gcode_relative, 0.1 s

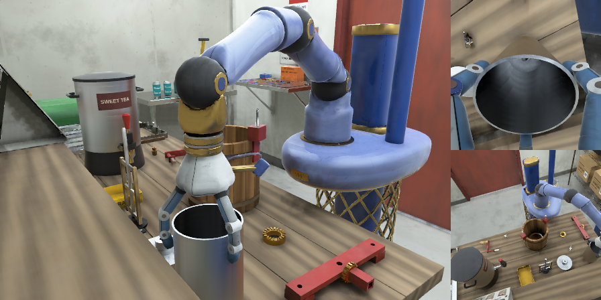R 653 196 955, 0 1 -100, 87 49 0, 109, tips 0 -63 147, 54 31 147, -54 31 147. Base. Camera 934 605 1266, -59 -75 -31, -78 62 -2

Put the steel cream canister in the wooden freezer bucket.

G91 G1 X0.2 Y0.1 Z5.6 A0.0 B0.0 C0.0 S93.7
